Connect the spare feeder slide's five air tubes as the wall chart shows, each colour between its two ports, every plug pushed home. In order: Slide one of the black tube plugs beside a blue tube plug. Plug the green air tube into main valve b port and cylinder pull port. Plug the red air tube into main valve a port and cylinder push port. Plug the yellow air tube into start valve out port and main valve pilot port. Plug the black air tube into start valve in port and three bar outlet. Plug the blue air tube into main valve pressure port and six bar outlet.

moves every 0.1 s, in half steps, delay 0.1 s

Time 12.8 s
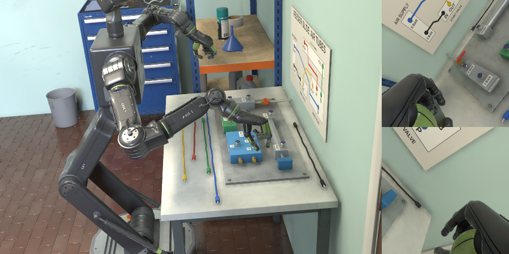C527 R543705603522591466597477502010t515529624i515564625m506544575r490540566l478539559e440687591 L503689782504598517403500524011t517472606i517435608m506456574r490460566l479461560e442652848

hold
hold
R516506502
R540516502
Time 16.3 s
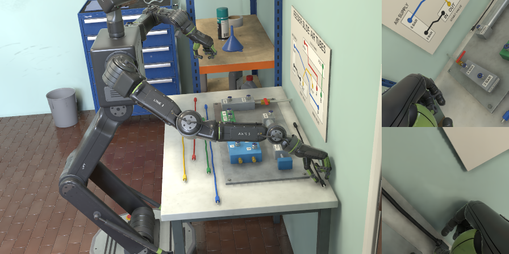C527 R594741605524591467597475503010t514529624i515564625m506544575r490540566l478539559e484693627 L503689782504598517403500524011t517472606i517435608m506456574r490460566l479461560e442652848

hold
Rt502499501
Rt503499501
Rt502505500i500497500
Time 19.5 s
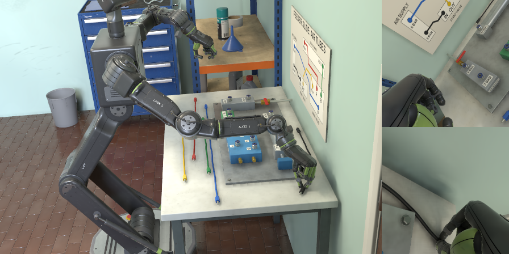C527 R575741597488594468589496454000t516539624i516556625m506545565r490541558l478541552e482694626 L503689782504598517403500524011t517472606i517435608m506456574r490460566l479461560e442652848

R435500496499536503500
R430500495499534503500
R428500494499532503500
R428500494501530502500
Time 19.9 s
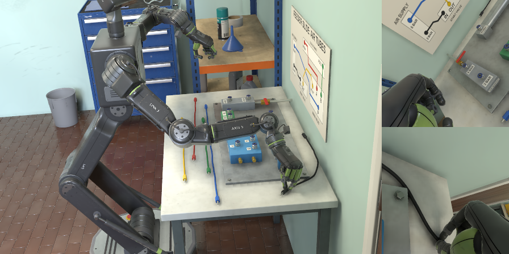C527 R562741596480594472574496433000t516539624i516556625m506545565r490541558l478541552e476700623 L503689782504598517403500524011t517472606i517435608m506456574r490460566l479461560e442652848

R430498494500528500500
R429498492500526500500e464516477
R429500492501524502500e464512477
R429500492501524502500t500504498i501495498r500501500e464512478
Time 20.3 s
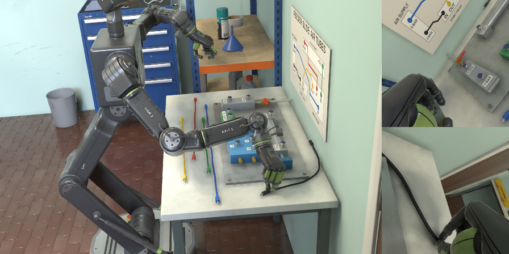C527 R547741595475594477559496419000t516540624i516555625m506545565r490541558l478541552e468705618 L503689782504598517403500524011t517472606i517435608m506456574r490460566l479461560e442652848

R428500494499522503500t500504499
R430498494499520503500
R430498494501520502500
R431498493501518502500
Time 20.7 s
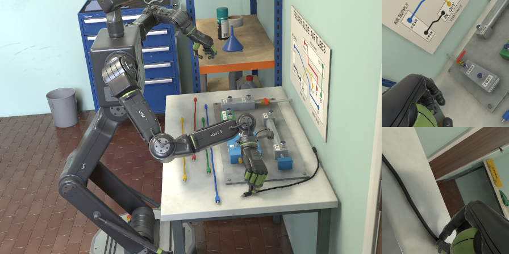C527 R532741594471594481545496411000t516540623i517554624m506545565r490542558l478541552e459708614 L503689782504598517403500524011t517472606i517435608m506456574r490460566l479461560e442652848

R439500494500516500500
R452498495500512500500
R472498497501508502500
Rt499500500i499502501m500499509r500498508l501498507
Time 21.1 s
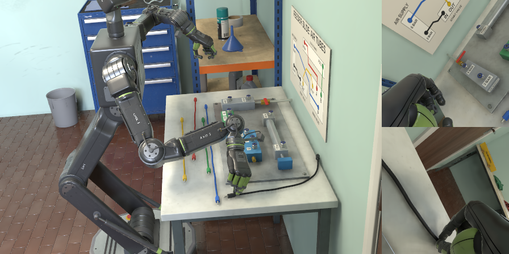C527 R519741593470594485534496406000t516541623i517553624m506545565r490542558l478541552e450710611 L503689782504598517403500524011t517472606i517435608m506456574r490460566l479461560e442652848

Rt499501499i499501500m500499507r500498506l501498506
Rm500499503r500500503l500499503
Rt500501500i500499500m500500498r500501499
Rt500497501i500502501m500500499r500500499
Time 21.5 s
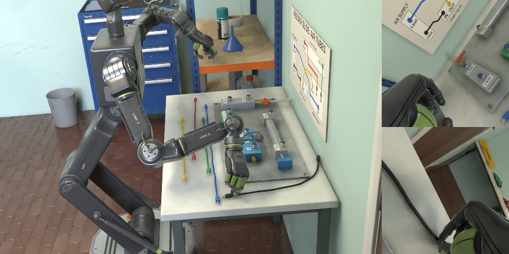C527 R518741593468594486533497406000t515541623i516554624m507544570r490541563l478539557e450710611 L503689782504598517403500524011t517472606i517435608m506456574r490460566l479461560e442652848

Rt500491501i499508501m500500502r500500502l501500502
Rt500486501i499512501m500499503r500499503l500500502
Ri499511500m500500503r500500502l500500502
R498498501i499506500r500500502
Rr500500501
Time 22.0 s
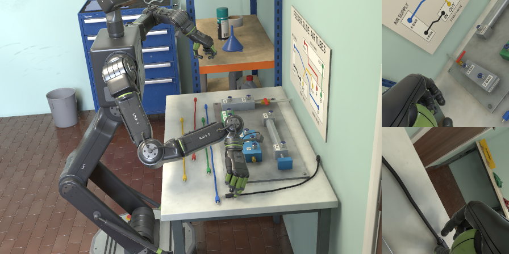C527 R518742593468594486533497406011t515529624i516565625m507543573r490540565l478539559e450710611 L503689782504598517403500524011t517472606i517435608m506456574r490460566l479461560e442652848

hold
hold
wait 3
R498494501
R498480501
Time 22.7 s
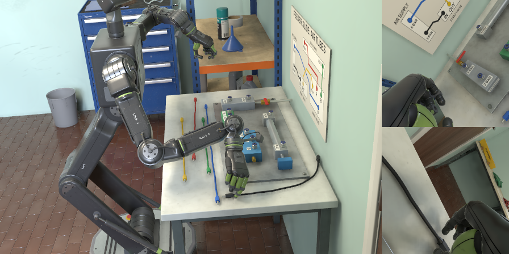C527 R518742593468594486533497406014t516527624i515567625m507544574r490540566l478539559e450710611 L503689782504598517403500524011t517472606i517435608m506456574r490460566l479461560e442652848

R500464500e506478480
R503450503499498498500e510426439
R501446502e513390420
R497450497e512400438
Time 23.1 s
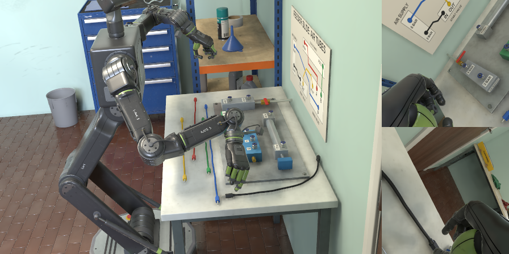C527 R519734594469594485534496406014t516527624i515567625m507544574r490540566l478539559e452703605 L503689782504598517403500524011t517472606i517435608m506456574r490460566l479461560e442652848

R497458499e509426461
R497470499e506454480
R497484499e503480492
hold
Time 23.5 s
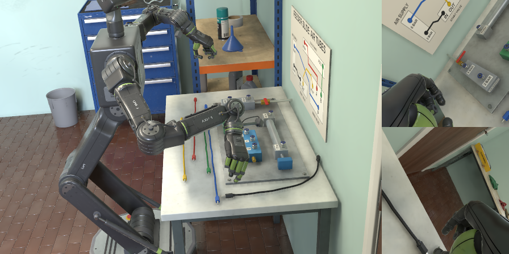C527 R518727593469594485533496406014t516527624i515567625m507544574r490540566l478539559e453686595 L503689782504598517403500524011t517472606i517435608m506456574r490460566l479461560e442652848

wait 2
Rt500498501i500503501
Rt499489502i499513502
Rt499476501i499526501
Rt500468499i500531498
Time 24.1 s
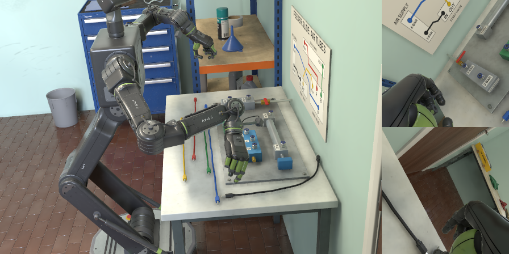C527 R518727593469594486533497406020t515523626i515572627m507544574r490540566l478539559e453686595 L503689782504598517403500524011t517472606i517435608m506456574r490460566l479461560e442652848

Rt500473496i501524496
Rt500484497
hold
hold
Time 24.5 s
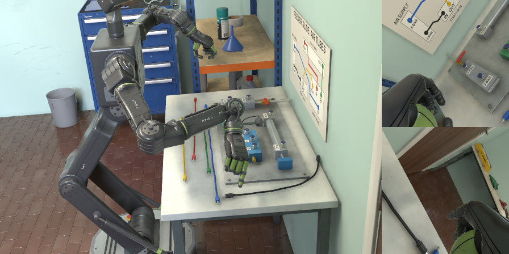C527 R518727593469594486533497406069t515490623i515604624m507544574r490540566l478539559e453686595 L503689782504598517403500524011t517472606i517435608m506456574r490460566l479461560e442652848

hold
B497499500
B489496500
B477491500
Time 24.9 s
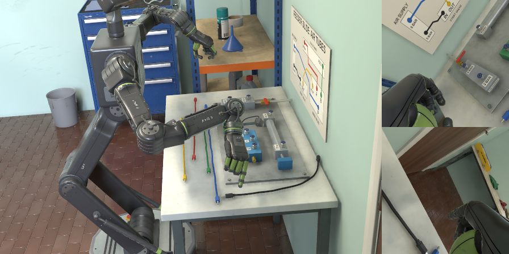C527 R518727593468594486533497406071t515488623i515604624m507544574r490540566l478539559e453686595 L503689782504598517403500524011t517472606i517435608m506456574r490460566l479461560e442652848

R490496498 B466487500
B456484500
B449481501
B444478501
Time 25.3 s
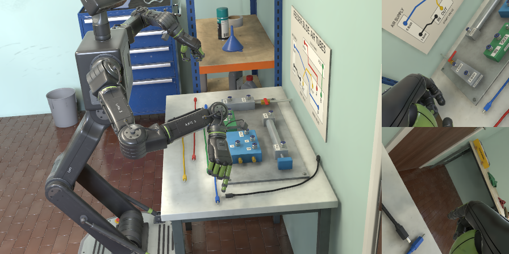C527 R501726587469594486533497406071t515488623i515604624m507544574r490540566l478539559e439685589 L486689776504598517403500524011t517472606i517435608m506456574r490460566l479461560e428652843

B440477501
B440477500
B441478500
B445479500
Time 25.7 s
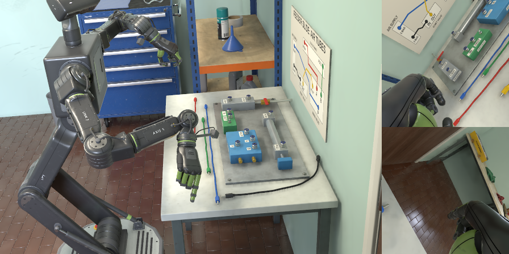C527 R476727576469594486533497406071t515488623i515604624m507544574r490540566l478539559e415686579 L461689765504598517403500523011t517472606i517435608m506456574r490460566l479461560e403652832

B451482501
B459485501
B468488500
B479492500
